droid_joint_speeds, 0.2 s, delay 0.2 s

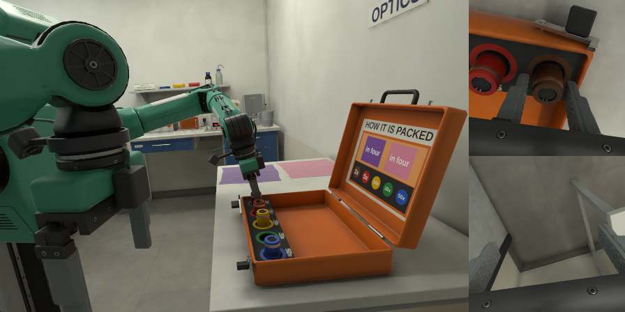R joints 115 70 -99 122 -74 98 -127, 451 -341 185, 0 0 -100, 0 100 0, 110. L joints 106 36 -109 109 87 -75 83, 581 144 71, 20 4 -98, -17 99 0, 40. Torso joints 512. Base. Camera 622 -571 360, -13 96 -23, 99 12 -7

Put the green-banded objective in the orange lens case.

[0.00, -0.01, 0.00, -0.01, 0.00, 0.00, 0.00, 0.00, 0.06, 0.16, 0.06, -0.31, 0.08, -0.01, -0.65, 0.53, -0.001, 0.000, 0.000, 0.00]
